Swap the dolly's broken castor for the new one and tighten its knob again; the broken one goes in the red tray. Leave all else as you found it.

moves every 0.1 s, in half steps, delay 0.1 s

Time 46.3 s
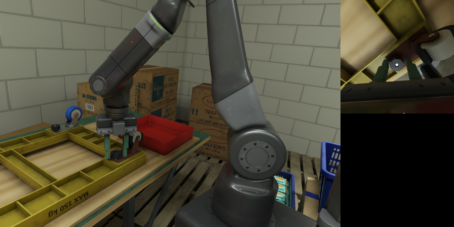C518 R465585403500600500596500528039e512451376

R503500500500608500500
R503500500500608500500
R500498500500608500500
R502498499500608500500
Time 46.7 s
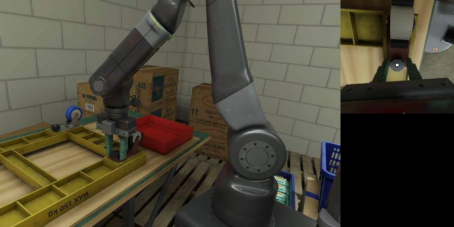C518 R465585403500600500586500449039e512451376

R503500500500604500500
R503500500501586502500
R500500500501562502500
R502498499500534500500
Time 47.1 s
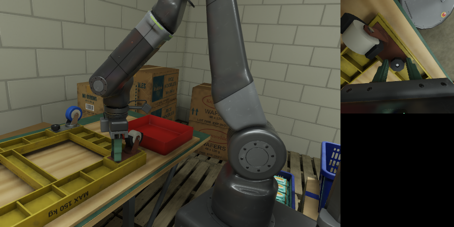C518 R465585403500600500532500405039e512451376

hold
hold
R500500500500500500460
hold
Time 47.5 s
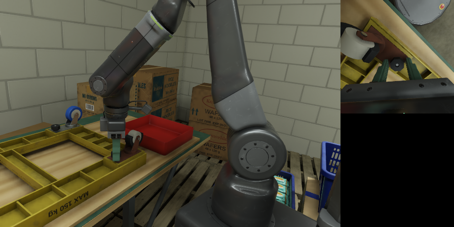C518 R465585403500600500522500403039e512451376

hold
R503498500
hold
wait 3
R503498500500464500500
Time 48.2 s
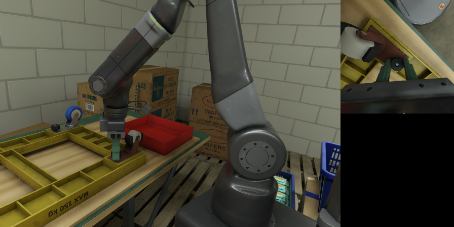C518 R465585403500600500522500402029e512451376

R503498500500426500500
R503498500500406500500
R503498500500398500500
R503498500500394500500
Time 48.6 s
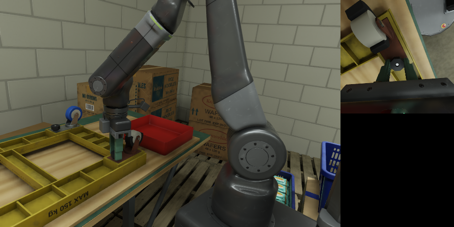C518 R465585403500600500564500423029e512451376

R503498500500394500500
R503498500500394500500
R503498500500394500500
R503498500500394500500
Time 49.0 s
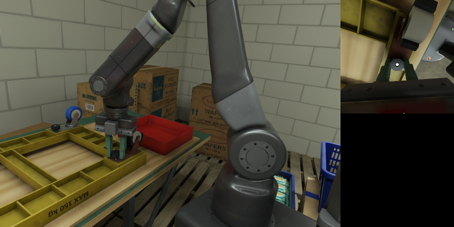C518 R465585403500600500600500493029e512451376

R503498500500394500500
R503498500500394500500
R503498500499394498500
R504498502499394498500
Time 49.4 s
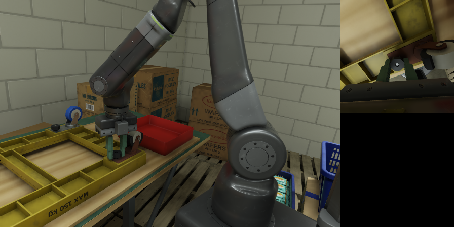C518 R465585403500600500574500567029e512451376

R504498502500394500500
R503498500500392500500
R503498500500392500500
R503498500500394500500
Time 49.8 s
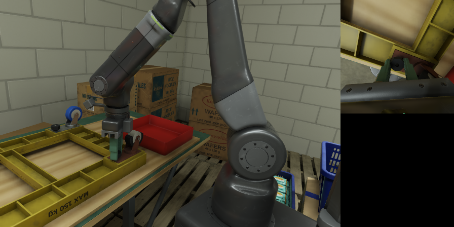C518 R465585403500600500501500600029e512451376

R503498500500394500500
R503498500500394500500
R503498500502394499500
R503498500500394500500
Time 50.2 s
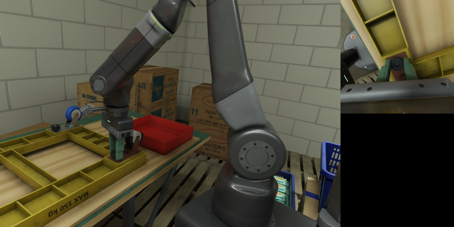C518 R465585403500600500428500570029e512451376

R503498500500394500500
R503498500502394499500
R503498500500394500500
R503498500500394500500
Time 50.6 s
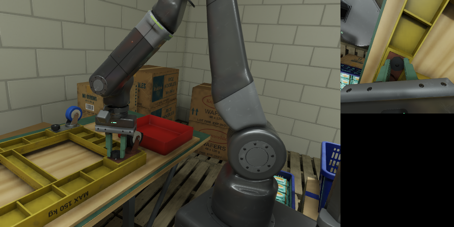C518 R465585403500600500400500496029e512451376

R503498500500394500500
R503498500500404500500
R503498500500422500511
R503498500500456500500
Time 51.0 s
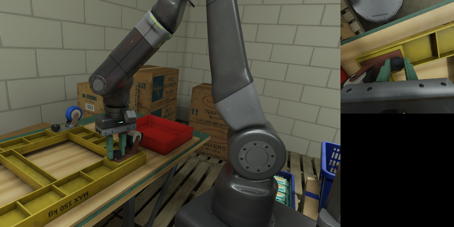C518 R465585403500600500432500427029e512451376

R503498500500486500500
hold
hold
hold
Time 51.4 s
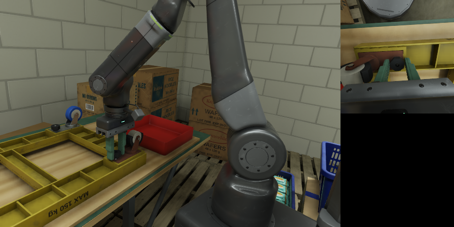C518 R465585403500600500447500415040e512451376

R503500500500506500500
R502500499500534500500
R500500500500564500500
R500498500500584500500
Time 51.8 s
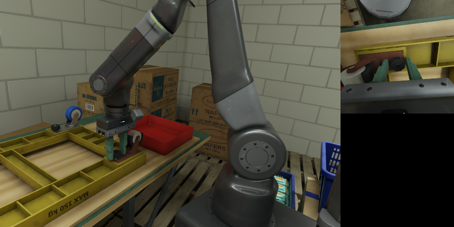C518 R466585403500600500438500421040e512451376

R503498500500596500500
R503498500500598500500
R502500499500598500500
R500500500502600499500
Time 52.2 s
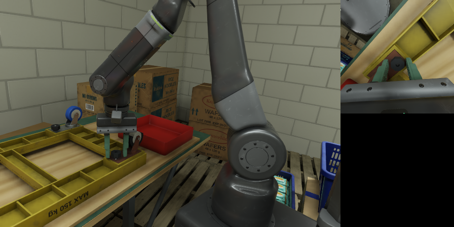C518 R466585403500600499402500479040e512451376

R501500502502600499500
R502498499500598500500
R502498499500598500500
R503500500500600500500
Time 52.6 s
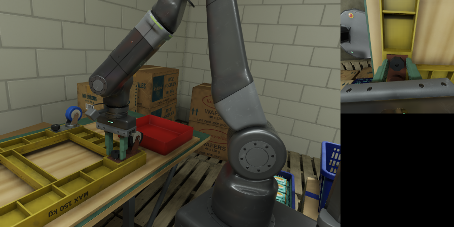C518 R465585403500600500415500552040e512451376

R503500500500600500500
R502498499500600500500
R502498499500598500500
R501500502500598500500
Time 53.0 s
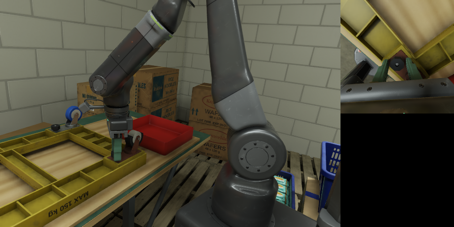C518 R465585403500600500475500597040e512451376

R501500502500600500500
R502498499500600500500
R502498499500598500500
R502500499500598500500
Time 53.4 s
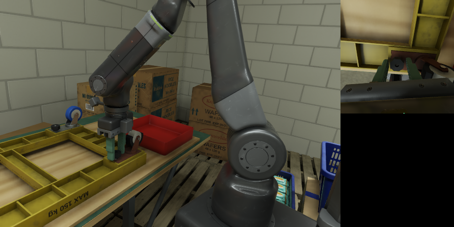C518 R465585403500600500548500588040e512451376

R503500500500596500500
R503498500500580500500
R501498502501558502500
R500500500501532502500
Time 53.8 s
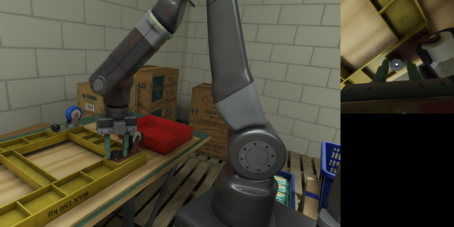C518 R466585403500600500593500536040e512451376

R502500499500510500500
hold
R500498500500500500460
hold
hold
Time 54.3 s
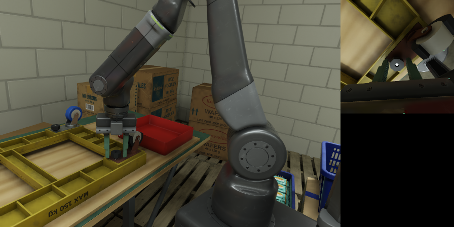C518 R465585403500600500597500522040e512451376

R503500500
hold
hold
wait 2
R503500500500464500500
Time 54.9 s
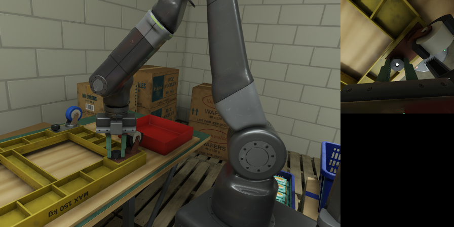C518 R465585403500600500597500522029e512451376

R503500500500426500500
R503498500500408500500
R503498500500400500500
R503498500500398500500
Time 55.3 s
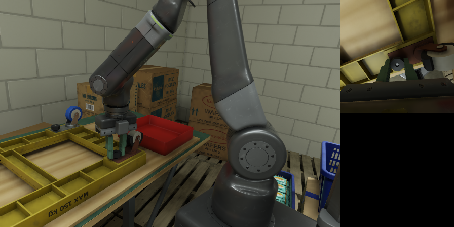C518 R465585403500600500571500571029e512451376

R503498500500396500500
R503498500500396500500
R503498500500396500500
R503496500500396500500
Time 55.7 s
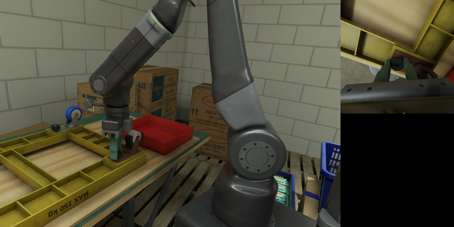C518 R465585403500600500499500600029e512451376

R503496500500394500500
R503496500500394500500
R503496500500396500500
R503496500500396500500
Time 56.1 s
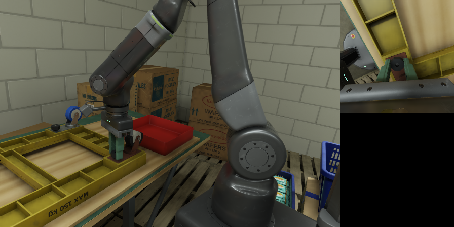C518 R465585403500600500428500569029e513451376

R503496500500396500500
R503494500500396500500
R503494500500396500500
R503494500500394500500
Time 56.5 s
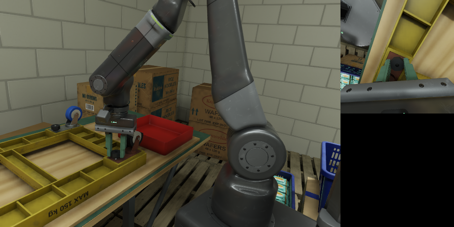C518 R465585403500600500400500497029e513451376

R503494500500396500500
R503494500500408500500
R503494500500424500500
R503494500500456500500
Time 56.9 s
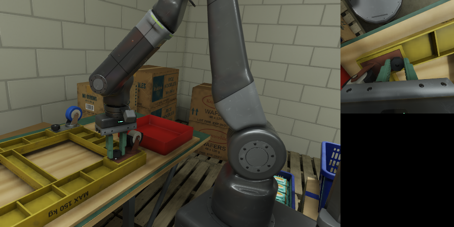C518 R465584403500600500428500430029e513451376

R502498499500486500500
hold
hold
R503486500
R500472500
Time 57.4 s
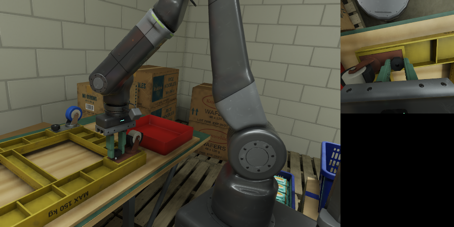C518 R465584403500600500438500422029e513451376

R487462500500508500500
R468460502500518500500
R437474504500530500500
R409496508500538500500
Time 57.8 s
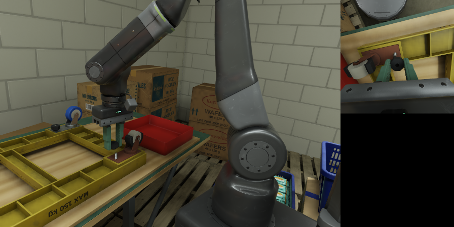C518 R462577403500600500433500426029e517449375

R399520508500540500500
R405538506500540500500
R420558505501540502500
R438574503501538502500
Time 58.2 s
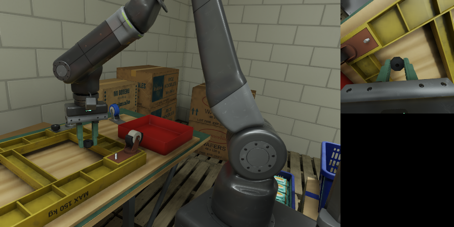C518 R441580405501600500414501450029e501457377

R466572502500528503500
R490558500500516503500
R501538502
R503522500500502500500
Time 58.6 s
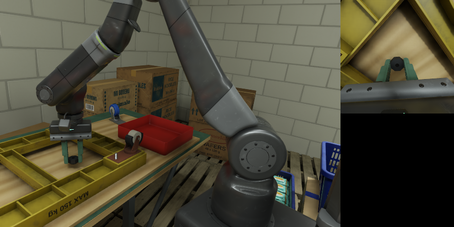C518 R432595405500600500405500469029e487466379

R503510500
hold
hold
hold
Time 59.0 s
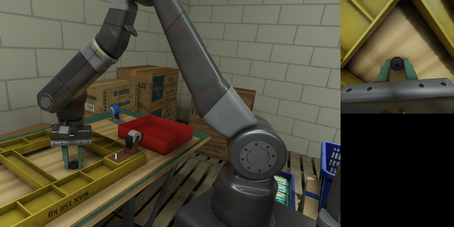C518 R432599405500600500405500470029e484468379

hold
hold
R504496499
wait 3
R503500500500500500516
hold
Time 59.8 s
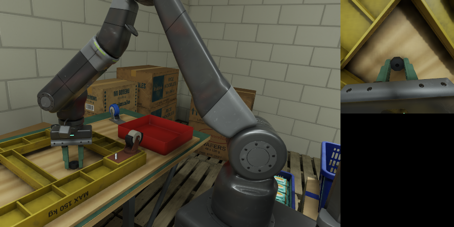C518 R432598405500600500405500470029e485468379

hold
hold
hold
hold
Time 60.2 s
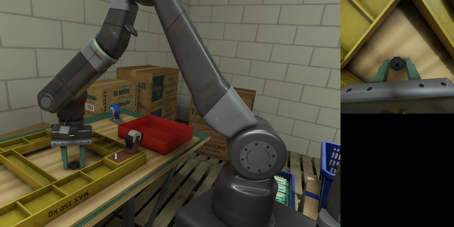C518 R432599405500600500405500470045e484468379

hold
hold
R503480500
R503460500501502502503
R506438501501512502500
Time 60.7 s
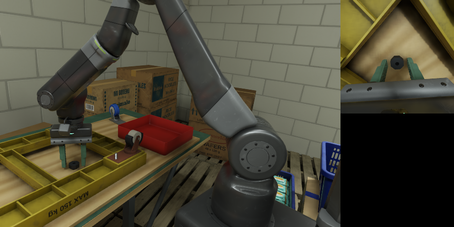C518 R432596405500600500404500470045e485467379

R511420501500524500507
R524410504500532500500
R537408509500536500509
R554416514500538500500
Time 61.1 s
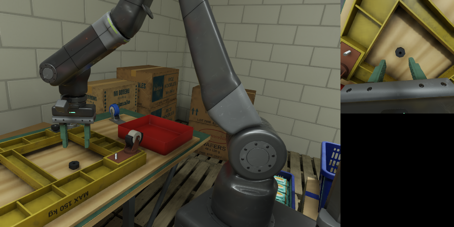C518 R436578406500600500401500489055e497459377

R568426518500540500504
R579440519499540498500
R586452522499538498500
R593468524500538500500
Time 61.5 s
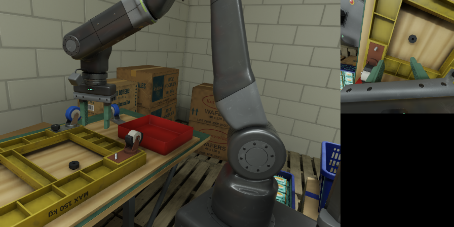C518 R451563410500600500402500520059e515450376

R595484524500538500500
R586506522500536500500
R572526517502534499500
R546532513500524497500
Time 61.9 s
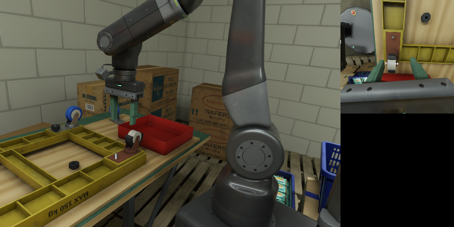C518 R470562415499600500412499547059e530446375

R519528505499514498500
R506518501500508500500
hold
hold
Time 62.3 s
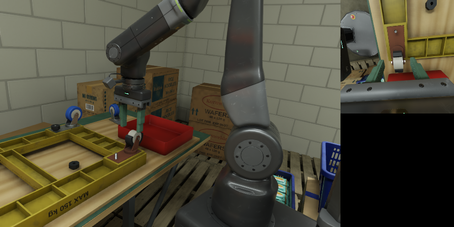C518 R474567416500600500417500556059e530446376

hold
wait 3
R498500501
hold
R500500500
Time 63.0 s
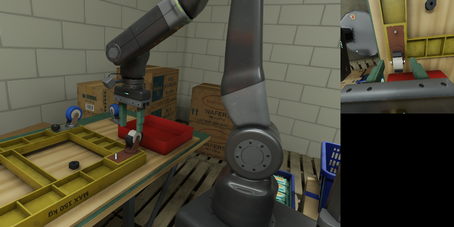C518 R474567416500600500417500556059e530446376

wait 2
R502512499
R502528499
R502546499
R502558499
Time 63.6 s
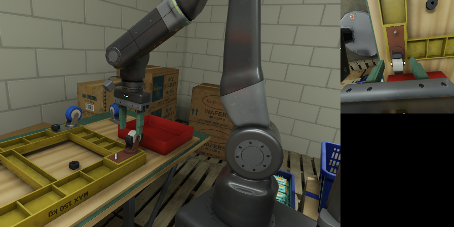C518 R474570416500600500417500556059e527447377

R502552499
R503540500
R503530500
R500520500
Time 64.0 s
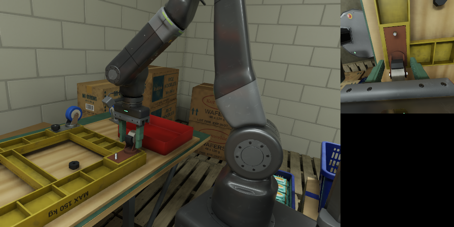C518 R474581416500600500417500556059e519450381

R500510500
hold
hold
R502498499500500500460
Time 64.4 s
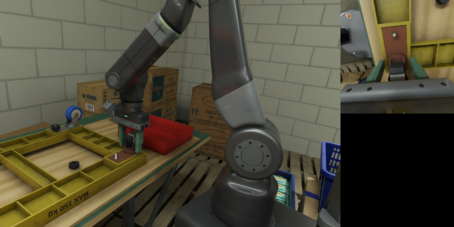C518 R474584416500600500417500556059e516451382

R502498499500500500460
R502500499500500500460
hold
R503498500500500500462
hold
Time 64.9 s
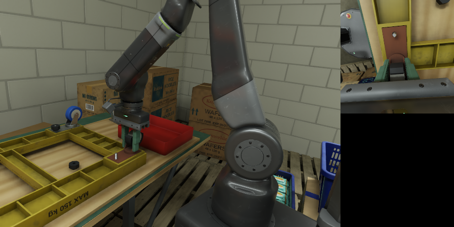C518 R474584416500600500417500556033e516451382

hold
R500498500
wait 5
R502484499
R502468499
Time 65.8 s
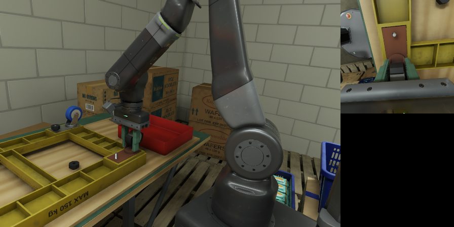C518 R474584416500600500417500556034e516451382

R503456500500502500500
R505448506500508500500
R513446533500520500500
R524450560500532500500
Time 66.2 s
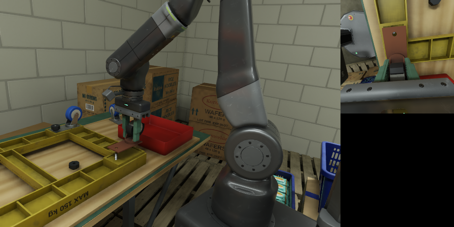C518 R475574417500600500420500560034e523448379

R533464584500540500500
R538478597502542499500
R539492602502544499500
R539504602502544499500
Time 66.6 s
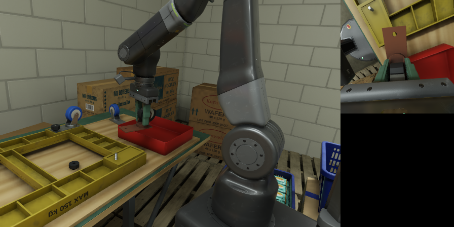C518 R482568437500600500441500581034e528447383

R541514600502544499500
R541524600502546499500
R538534597500546500500
R535546590500544500500
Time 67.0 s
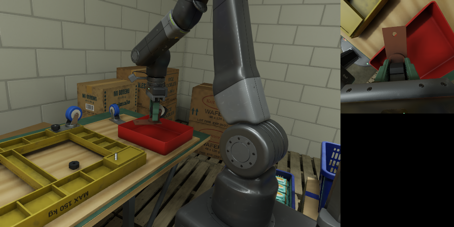C518 R490572459500600499472501596034e524451396

R530564573502542499500
R523576555502540499500
R512572531503528500500
R505558509503514500500
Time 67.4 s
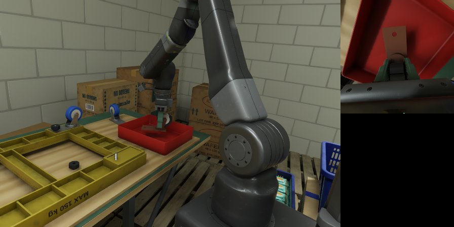C518 R496587474500600499503501600034e519459413

R500538497502506499500
R500524497
R500510497
hold
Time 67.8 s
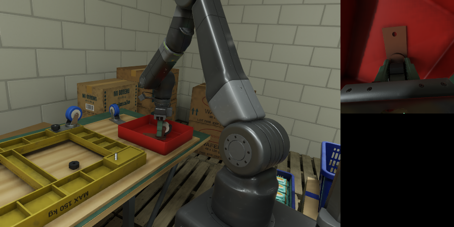C518 R496595475500600500507500600034e515464419

hold
hold
R502500499500500500526
hold
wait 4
